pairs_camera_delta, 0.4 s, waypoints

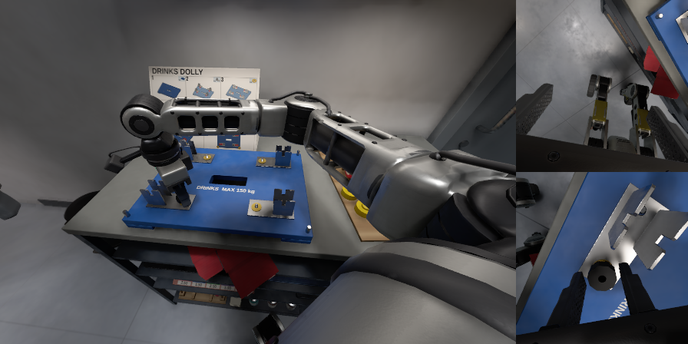R -192 60 436, 0 75 67, -62 -52 59, 40. L -327 59 161, 0 74 67, 83 -37 42, 110. Base. Head -34 42. Camera 1261, 0 -74 -67

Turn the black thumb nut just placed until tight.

R: position x=+0 y=+0 z=+0 rotation rx=-0.1 ry=-39.0 rz=-35.1 | L: position x=+0 y=+1 z=+0 | base forward=+0 left=+0 turn_left=+0.0
